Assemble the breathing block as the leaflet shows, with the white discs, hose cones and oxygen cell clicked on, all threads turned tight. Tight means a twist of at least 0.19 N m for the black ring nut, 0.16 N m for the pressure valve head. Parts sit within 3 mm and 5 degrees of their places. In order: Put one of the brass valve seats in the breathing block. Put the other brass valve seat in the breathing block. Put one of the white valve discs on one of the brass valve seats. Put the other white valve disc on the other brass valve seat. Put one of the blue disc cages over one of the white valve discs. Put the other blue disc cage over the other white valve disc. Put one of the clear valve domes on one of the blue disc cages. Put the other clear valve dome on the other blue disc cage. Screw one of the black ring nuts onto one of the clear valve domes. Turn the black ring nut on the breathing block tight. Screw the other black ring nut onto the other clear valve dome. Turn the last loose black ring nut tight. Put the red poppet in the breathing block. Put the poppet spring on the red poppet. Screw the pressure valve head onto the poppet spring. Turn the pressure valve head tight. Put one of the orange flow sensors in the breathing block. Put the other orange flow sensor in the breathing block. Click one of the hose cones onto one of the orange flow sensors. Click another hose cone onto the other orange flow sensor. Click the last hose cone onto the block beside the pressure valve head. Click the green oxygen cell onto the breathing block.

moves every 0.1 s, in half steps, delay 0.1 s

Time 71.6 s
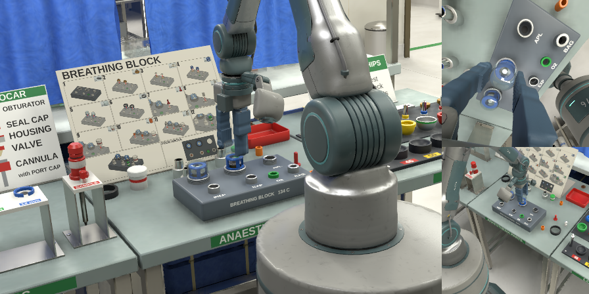C519 R497646636500600500560501420045e521511576

R501508498
R501508498
R501508498
R501510498
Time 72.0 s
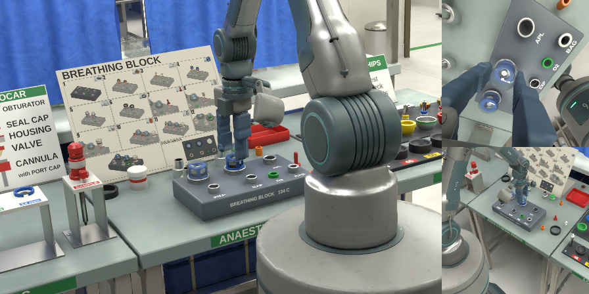C519 R497648636500600500560501420045e521512577

R501510498
R501510498
R501508498
R501508498
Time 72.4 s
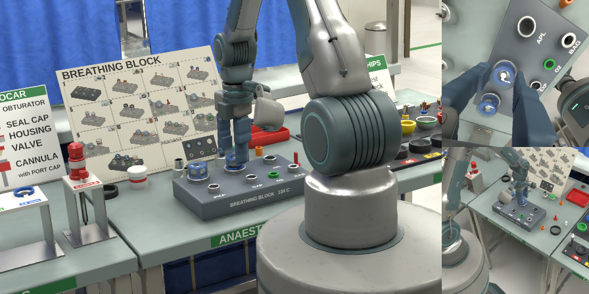C519 R497651636500600500560501420045e520513579

R501508498
R501506498
R500502497
R500500497500502500510
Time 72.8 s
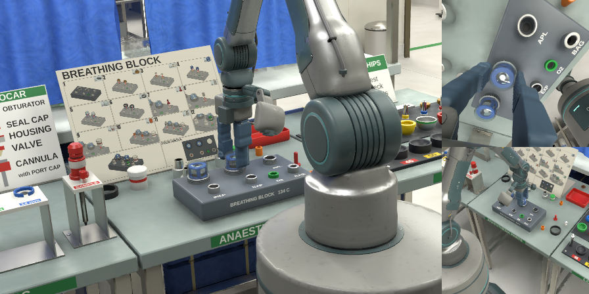C519 R497653636500600500560501420045e520514580

R501500498500502500507
hold
R501498498
hold
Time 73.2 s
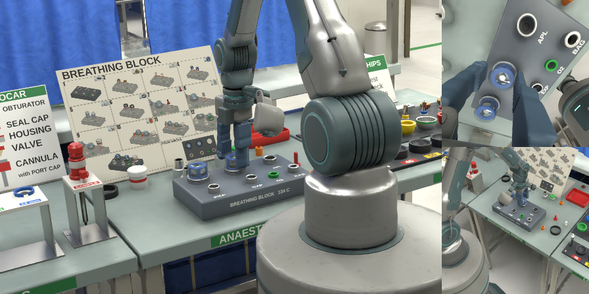C519 R497653636500600500559500419052e519514580

hold
hold
hold
R501492498
R502478497
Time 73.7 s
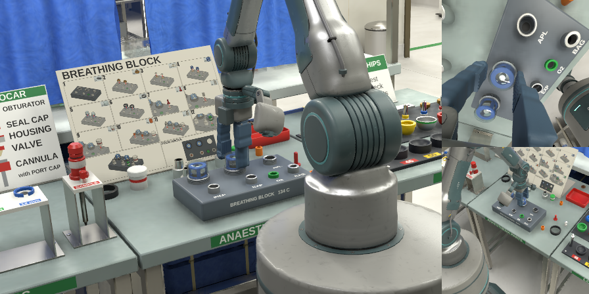C519 R497653636500600500559500419052e519514580

R502456497
R504432498
R516424505
R536432511
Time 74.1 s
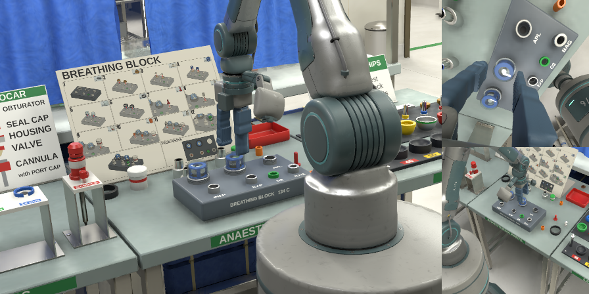C519 R497643636500600501559501419052e522510575

R561456522500498500515
R584484531
R599508534
R605524536
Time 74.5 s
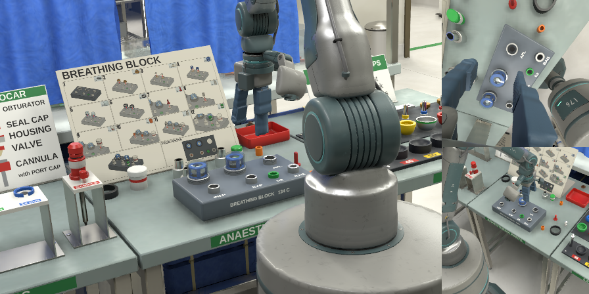C519 R509636641499600500560501420067e528507571

R603532538
R603538538
R600540536
R600542536
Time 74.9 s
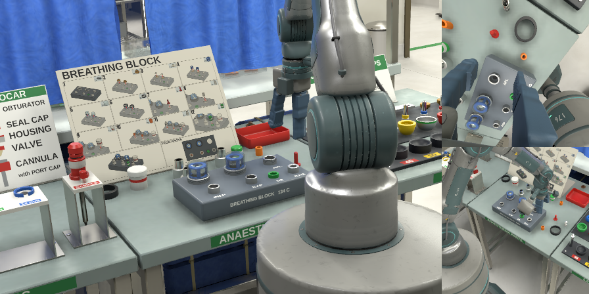C519 R533643649499600500560500420067e537511579

R593546533
R580552529
R558556520
R533558512
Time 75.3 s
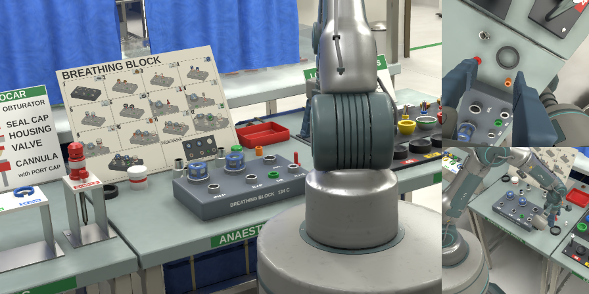C519 R552654656499600500560500420067e546518589

R514550505
R504536501
R500520497
hold
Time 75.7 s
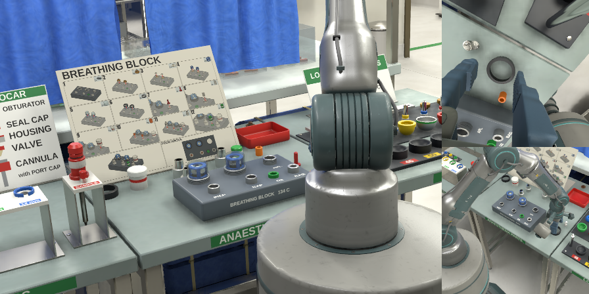C519 R555664657500600500560500420067e549524596

hold
hold
R500502497
R500508497
R500520497
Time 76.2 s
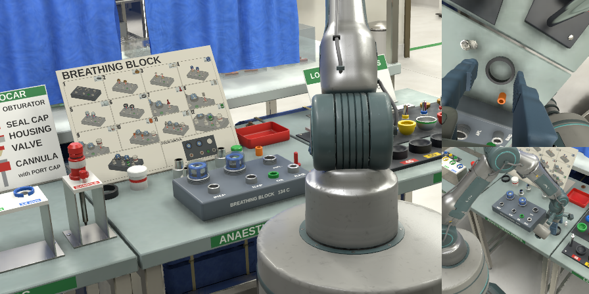C519 R555665657500600500560500420067e549525597

R498528499501502498500
R498522499
R497510500
R498500499
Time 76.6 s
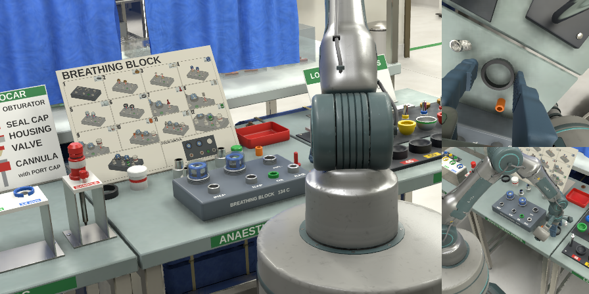C519 R555670657500600500559500419067e549528600

hold
hold
R500498497500500500488
hold
hold
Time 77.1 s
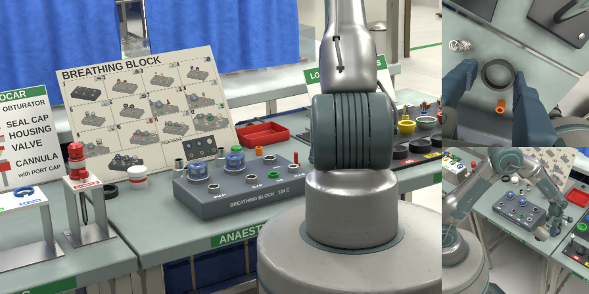C519 R554670657500600501559500419065e549528600

hold
hold
R498498499500500500495
hold
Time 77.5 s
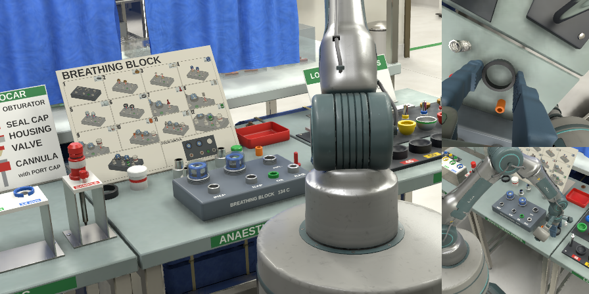C519 R554670657500600501559500419059e549528600

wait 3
R497498498
hold
hold
R498498496
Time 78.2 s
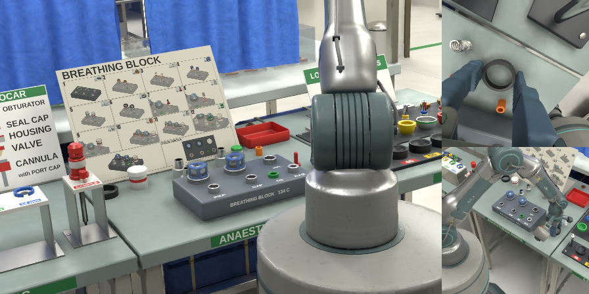C519 R554670657500600501559500419059e549528600

hold
R500496497
R500488497
R498476499
R492456497500498500500
R485442494500494500500
